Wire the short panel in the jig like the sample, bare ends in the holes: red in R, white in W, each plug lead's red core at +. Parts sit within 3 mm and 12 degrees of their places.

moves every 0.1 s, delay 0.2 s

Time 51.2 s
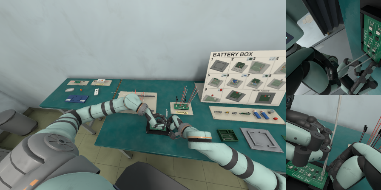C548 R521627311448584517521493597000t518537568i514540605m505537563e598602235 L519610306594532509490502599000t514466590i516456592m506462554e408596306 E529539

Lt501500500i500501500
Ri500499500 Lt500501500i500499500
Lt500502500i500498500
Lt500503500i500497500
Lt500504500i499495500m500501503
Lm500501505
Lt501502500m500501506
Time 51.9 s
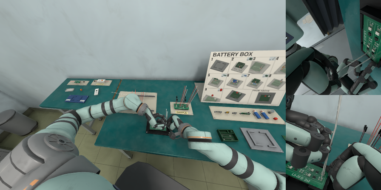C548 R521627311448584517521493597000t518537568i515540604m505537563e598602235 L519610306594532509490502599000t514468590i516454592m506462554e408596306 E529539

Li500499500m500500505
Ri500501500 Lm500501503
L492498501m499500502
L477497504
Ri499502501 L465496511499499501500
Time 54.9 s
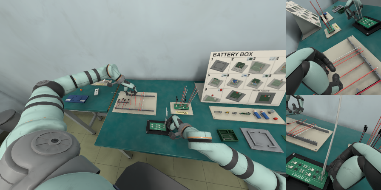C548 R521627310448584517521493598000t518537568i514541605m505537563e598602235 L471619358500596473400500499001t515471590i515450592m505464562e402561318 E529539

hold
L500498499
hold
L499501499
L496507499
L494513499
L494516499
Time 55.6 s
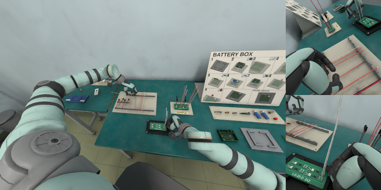C548 R521627310448584517521493598000t518537568i514540605m505537563e598602235 L470620359500596474400500499001t515471590i515450592m505464562e402562318 E529539

L496515498
L498512498
L499509499
L500506499
L500503499
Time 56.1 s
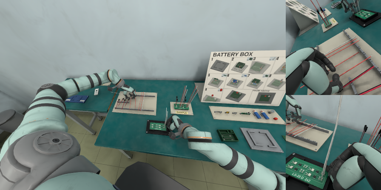C548 R521627310448584517521493598000t518537568i514540605m505537563e598602235 L468628358500596474400500499001t515471590i515450592m505464562e402565317 E529539

L500501499
hold
L501499498
hold
hold
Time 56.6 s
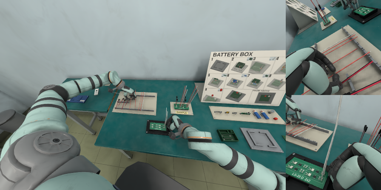C548 R521627311448584517521493598000t518537568i514540605m505537563e598602235 L468631358500596474400500499001t515471590i515450592m505464562e402566317 E529539

L500498499
hold
Lt500497500i500503500
Lt500495500i500505500
Li501505500
Lt500496500i501505499
Lt500497500
L500495499t500501499i500501499
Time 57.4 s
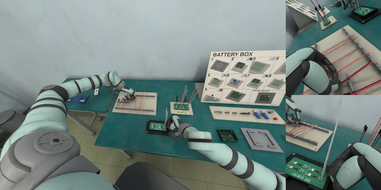C548 R521627311448584517521493598000t518537568i514540605m505537563e598602235 L468631358500596474400500499000t515467590i516455592m505464562e402567317 E529539

L500490499t500498498i500503498m500500499
Ri499506501 L501483499i501504498m500500497
Ri499506501 L501479499
L500486499m500500497
Ri499507501 L500494499t501497498i500503498m500500497
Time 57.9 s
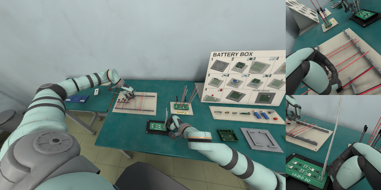C548 R521627310448584517521493598000t518537568i514541605m505537563e598602235 L468626358500597474400500499000t515466590i516456591m505464561e402564317 E529539

Ri498507501
Lm500500497
Ri498507501 L501497498501501499500
Ri498508501 L504489493503503497500
Ri498508501 L506480488506505494500m500499498
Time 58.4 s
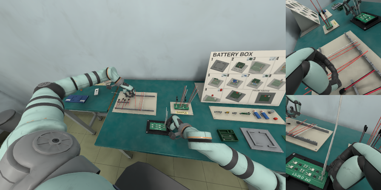C548 R521627310448584517521493598000t518537568i514541605m505537563e598602235 L468623358500597474400500499000t514467590i516457591m505464556e401563317 E529539

Ri498508501 L509477483511509489500
Ri498509502 L512479479514513484500e485498487
Ri498509501 L513482478515515483500e486503486
Ri498509501 L513485478515515483500
Ri498509501 L514488477515515483500
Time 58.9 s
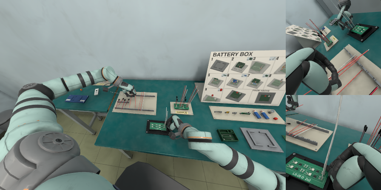C548 R521627310448584517521493598000t518537568i514542605m505537563e598602235 L473614351517598491403518517000t514467590i516457591m505463554e395559313 E529539

Ri498509501 L514490477515515483500
Ri498509501 L515492477515515482500
Ri498509501 L515493477515515482500
L516494477515515483500
L516495477515514483500
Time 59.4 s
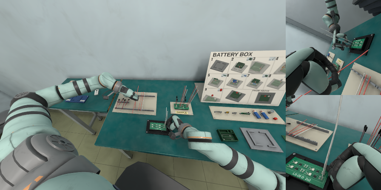C548 R521627311448584517521493598000t518537568i514542605m505537563e598602235 L482608340548587510423537551000t514467590i516457591m505463554e389563306 E529539

L517495478515514483500
L518496478516515483500
Ri498509501 L519497478516515483500
Ri498510501 L519498478515515483500
Ri498510501 L521499478515515483500
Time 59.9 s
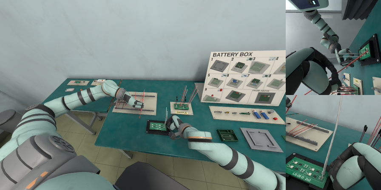C548 R521627311448584517521493598000t518537568i514542605m505537563e598602235 L493606326579559515458536583000t514467590i516457591m505463554e390579301 E529539

L523500478516514484500
L525501479516514484500
L527502479514514484500
L527503481511511487500
L526503485509508491500
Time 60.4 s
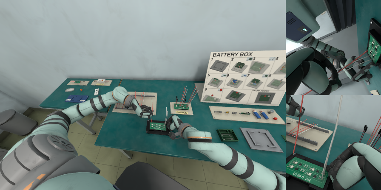C548 R521627311448584517521493598000t518537568i514542605m505537563e598602235 L505605316595531504489520597000t514467590i516457591m505463554e398590302 E529539

L522503489
L517503493
L509502497
L503499499500500500500
hold
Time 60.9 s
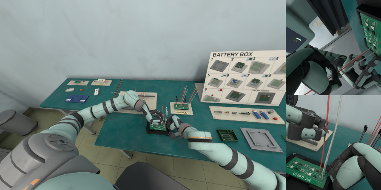C548 R521627311448584517521493598000t518537568i514542605m505537563e598602235 L517607309598520498500510599000t514467590i516457591m505463554e409598305 E529539

hold
L501500499503500500500
L501501498506500501500
L501501498507500501500
L501502498506500501500
Ri498510501
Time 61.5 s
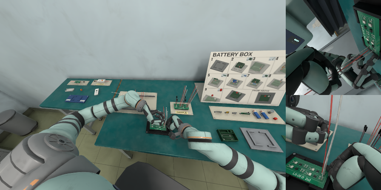C548 R521627311448584517521493598000t518537568i514542605m505537563e598602235 L518608309598520498500506600000t514467590i516457591m505463554e409598305 E529539

L500500500501500500500
hold
Ri498510501
Ri498511502 L500499499
hold
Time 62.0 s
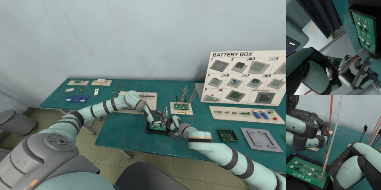C548 R521627311448584517521493598000t518537568i514542605m505537563e598602235 L518609309598521500500500600000t514467590i516457591m505463554e409597306 E529539

hold
L500500499
Ri498510501 L500502499
L500502499
L500502500
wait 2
